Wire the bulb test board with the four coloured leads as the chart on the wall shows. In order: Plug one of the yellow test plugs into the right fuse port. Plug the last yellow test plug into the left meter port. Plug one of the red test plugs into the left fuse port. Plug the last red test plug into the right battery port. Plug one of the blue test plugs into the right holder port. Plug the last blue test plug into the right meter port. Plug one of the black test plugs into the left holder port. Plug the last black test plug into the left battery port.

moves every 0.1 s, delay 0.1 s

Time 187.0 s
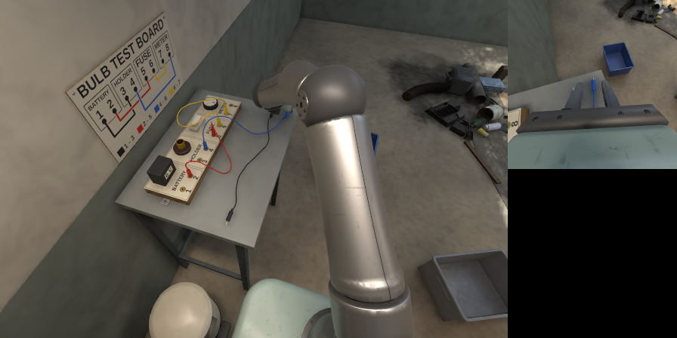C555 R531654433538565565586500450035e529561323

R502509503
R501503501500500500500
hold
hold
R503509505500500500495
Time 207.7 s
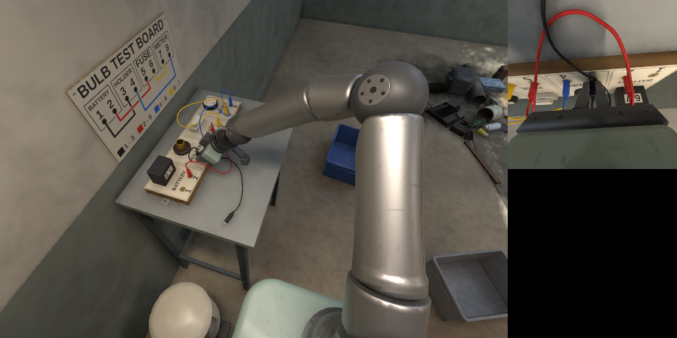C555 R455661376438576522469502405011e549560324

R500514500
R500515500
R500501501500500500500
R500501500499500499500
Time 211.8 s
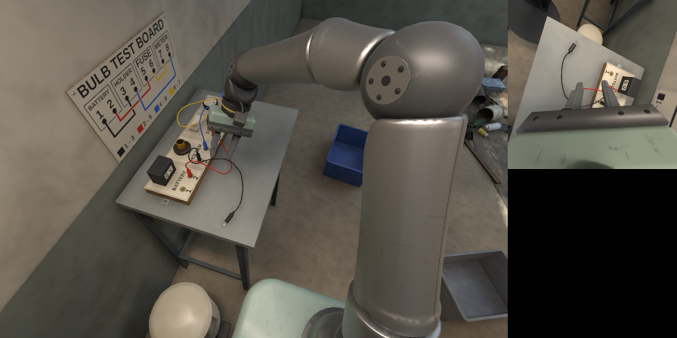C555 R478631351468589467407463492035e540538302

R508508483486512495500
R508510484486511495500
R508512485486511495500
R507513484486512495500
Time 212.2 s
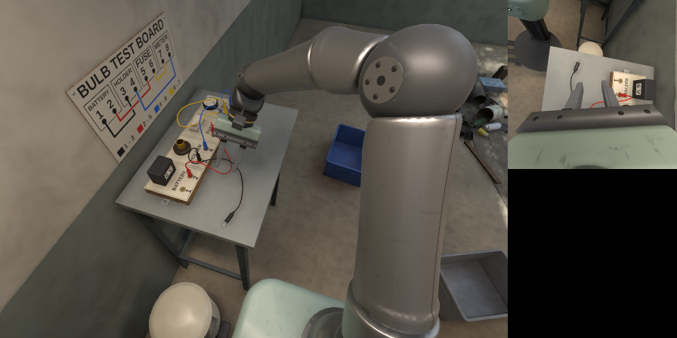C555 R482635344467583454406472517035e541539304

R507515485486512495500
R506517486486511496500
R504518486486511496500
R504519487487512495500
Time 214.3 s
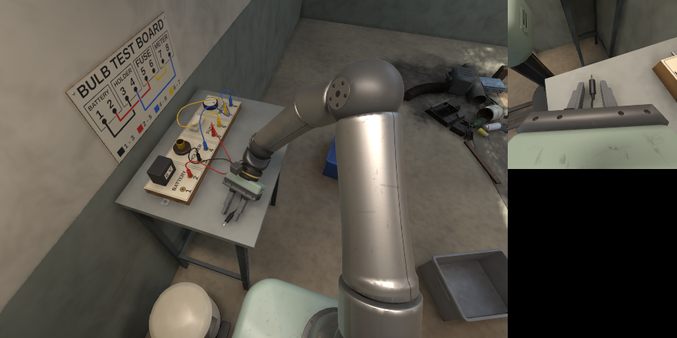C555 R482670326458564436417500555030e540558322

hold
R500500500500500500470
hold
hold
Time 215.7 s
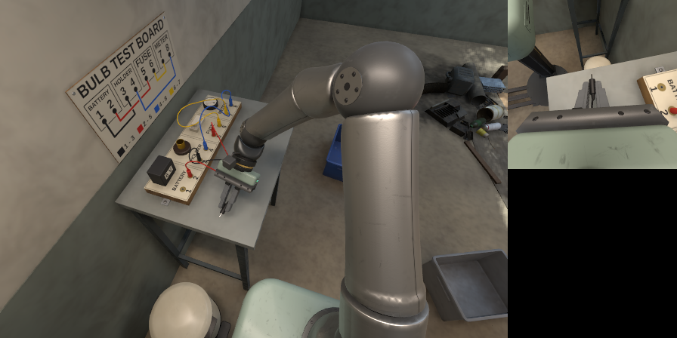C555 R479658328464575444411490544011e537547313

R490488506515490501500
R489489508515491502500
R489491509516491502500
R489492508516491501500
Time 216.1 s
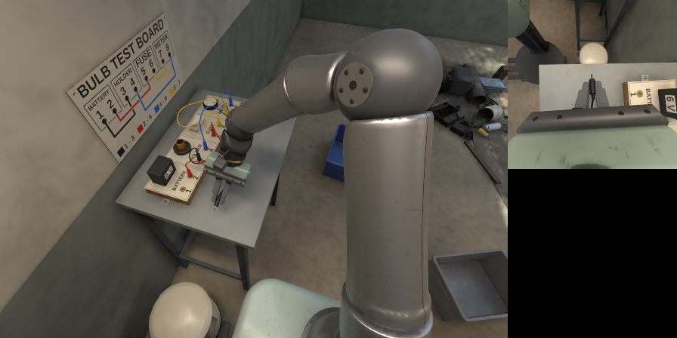C555 R474653331469586458406480528011e534540305

R488492508515491501500
R488493508515491501500
R487495508515491501500
R487495508516491501500
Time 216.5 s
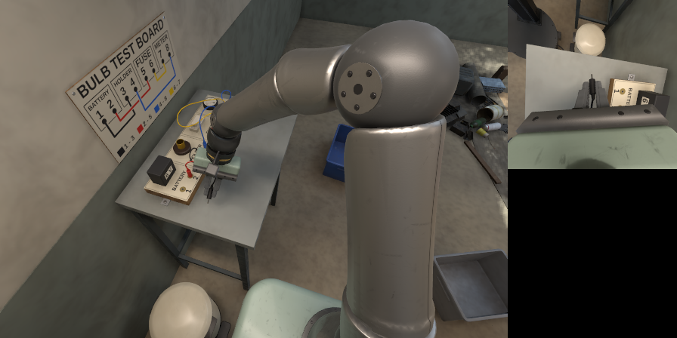C555 R469649335473593476404474508011e531536298

R487496509516491501500
R487497508515491501500
R487499508515491501500
R487499508515491502500
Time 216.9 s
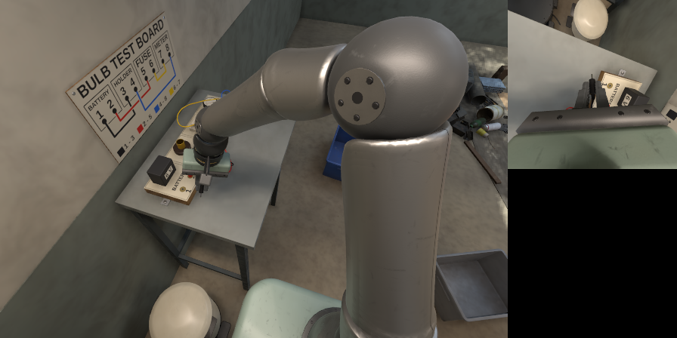C555 R463648338473596495405473488011e528533293

R487499508515491502500
R488501508516491501500
R487502507516491501500
R487502506515491501500
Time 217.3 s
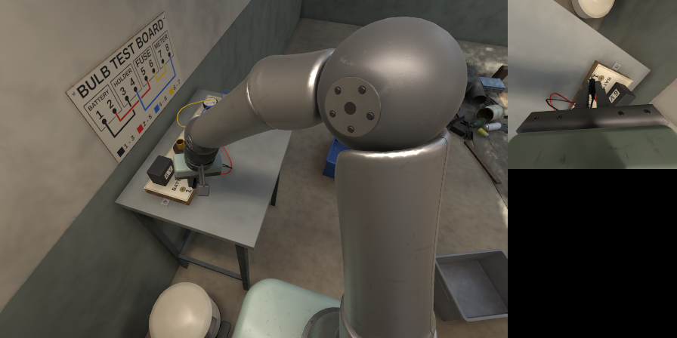C555 R457648342471595514408476468011e525532289

R488503506515491501500
R489504506516491501500
R489505505516491501500
R490506504515491501500
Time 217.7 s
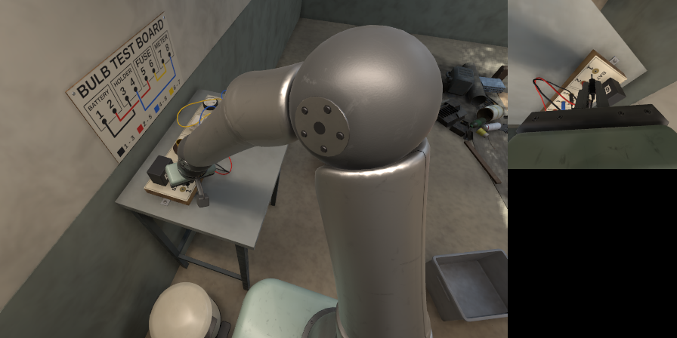C555 R452649345466589531414485451011e518531285

R490507504515491501500
R491508504514492501500
R493508503512493501500
R496509502507496501500
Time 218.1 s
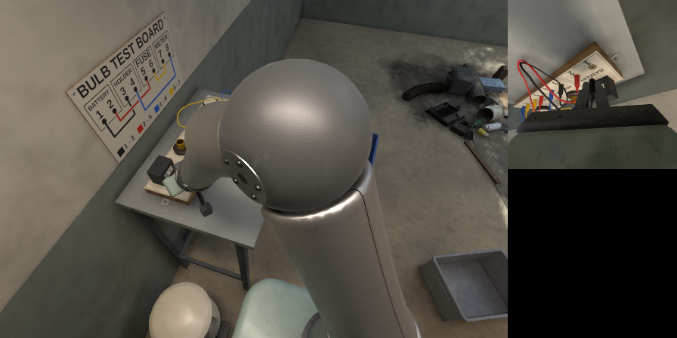C555 R447652346459579545423496437011e505533277

R497508502503498500500
R499506501
R500502500
hold
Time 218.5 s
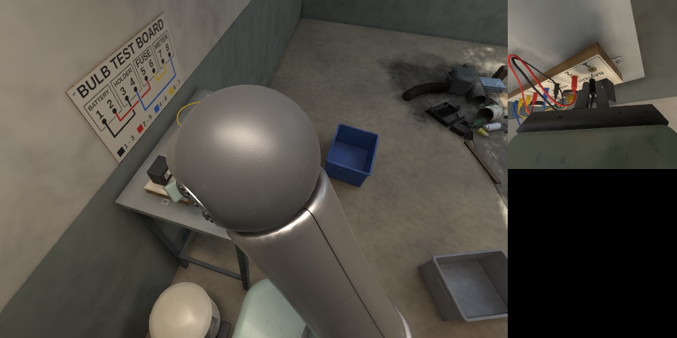C555 R446656347457576548425500433011e499536276

hold
hold
R500502499
R500504498501500501500
R500505498
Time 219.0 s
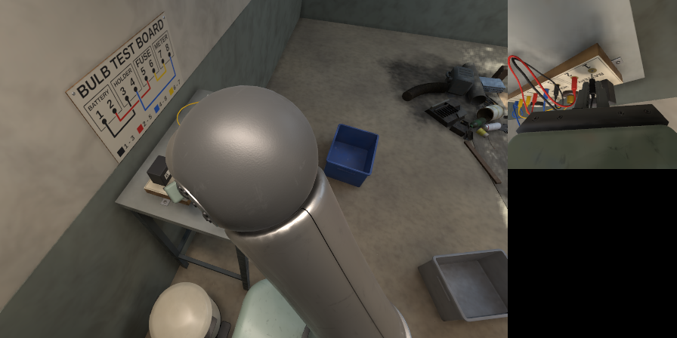C555 R446656347457576549425500433011e499536276

R500506499
R500505500
R500505500
R500506500
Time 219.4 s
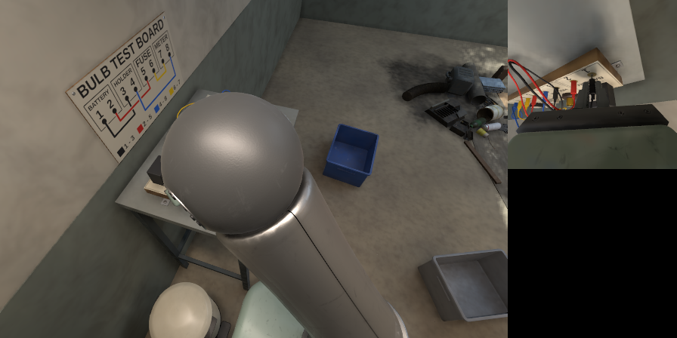C555 R446658346456575549425500433011e496537276

R500507500
R500508500499500499500
R500508500
R500510500
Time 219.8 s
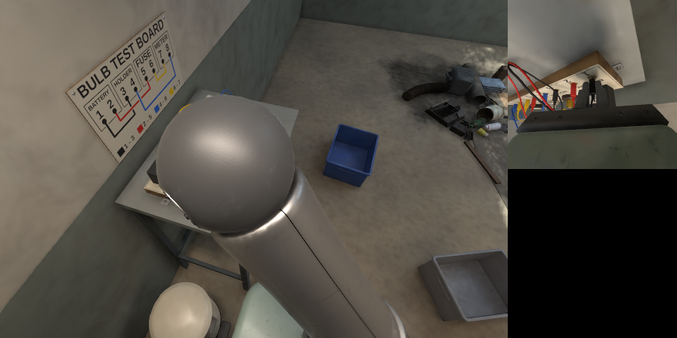C555 R446660347456575549425500433011e495539277

R500511500
R501513500
R501515500
R501514500
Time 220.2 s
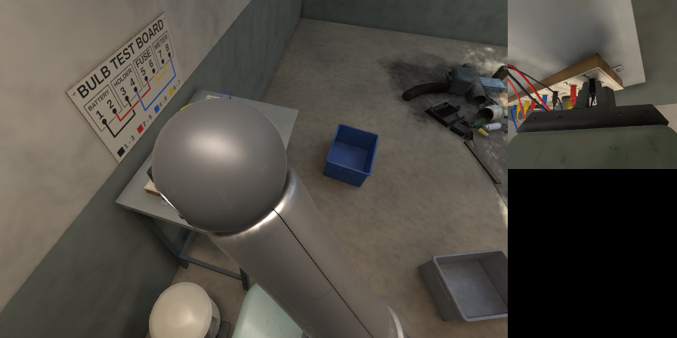C555 R446662347455574550426500433012e494540278

R501515499
R499500501500500500500
R500498500499500499500
hold
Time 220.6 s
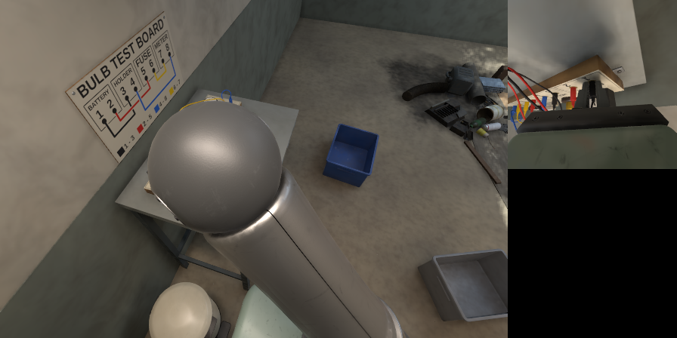C555 R446662346455574550425500433012e493540277

hold
hold
hold
R501497499499500499500
R501496499
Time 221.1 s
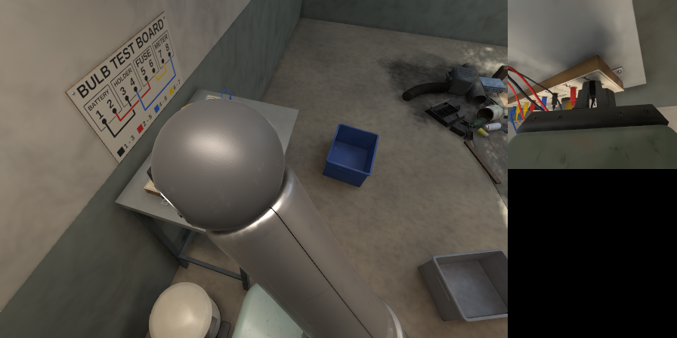C555 R446662347456575549426500433012e494540278

hold
hold
R500500500500500500500
hold
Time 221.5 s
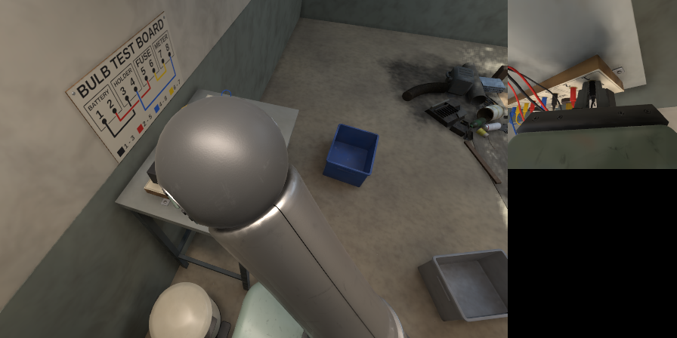C555 R446662347457576548426500433012e494540278

hold
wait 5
R500500500500500500516
hold
hold
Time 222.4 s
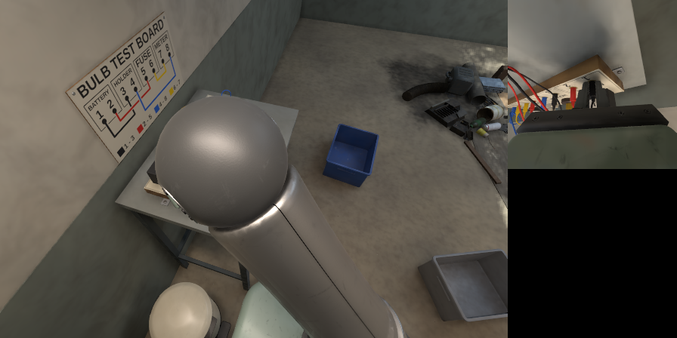C555 R446662347457576548426500433025e494540278

hold
R501498499
R506490494
R511479488
R515467483501500501503
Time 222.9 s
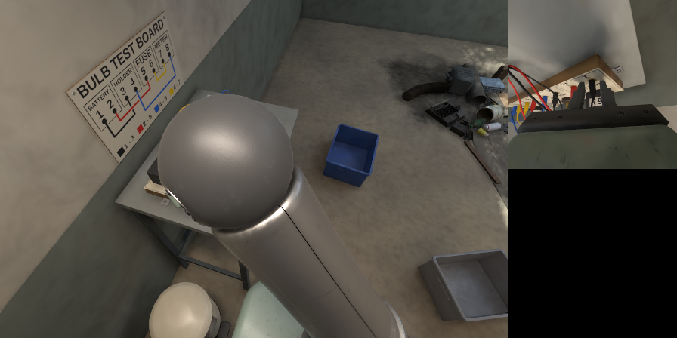C555 R447660345457576548426500433028e496538277

R518461480500500500533
R517462482
R513466486500500500509
R509474489
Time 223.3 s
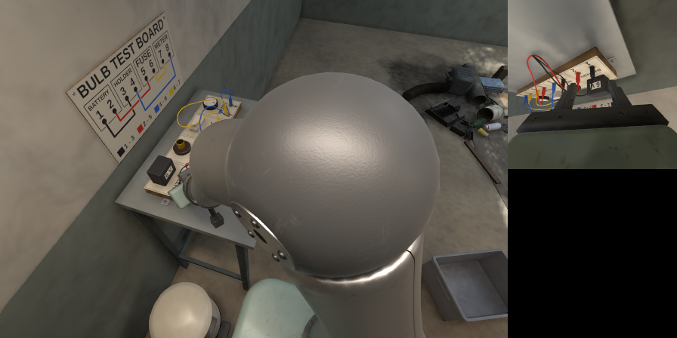C555 R454645338456576549426500433061e511527266

R506483493
R502492497
hold
R500500501
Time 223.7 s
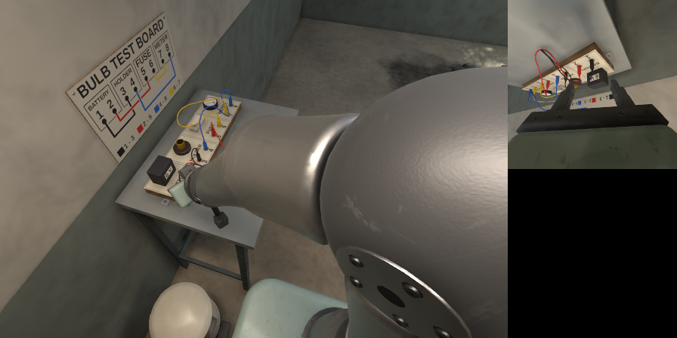C555 R457636334456576549426500433068e520523260

hold
hold
hold
hold
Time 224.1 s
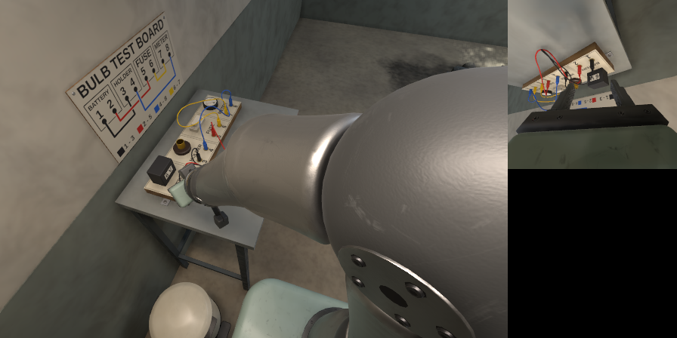C555 R457636334456576549426500433068e520523260

hold
hold
hold
hold
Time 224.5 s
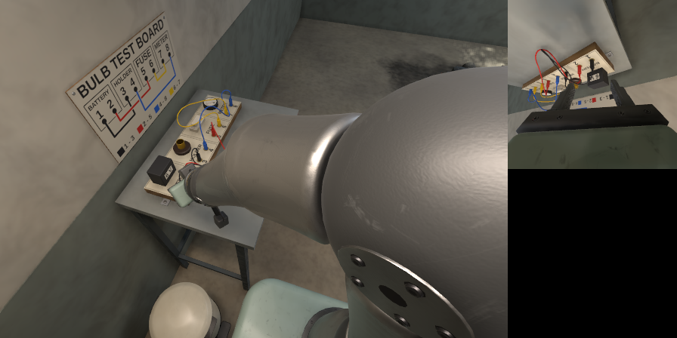C555 R457636334456576549426500433068e520523260

hold
hold
hold
hold
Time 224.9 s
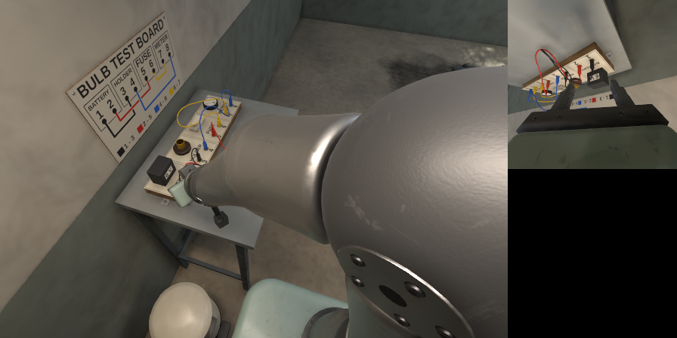C555 R457636334456576549426500433068e520523260

done
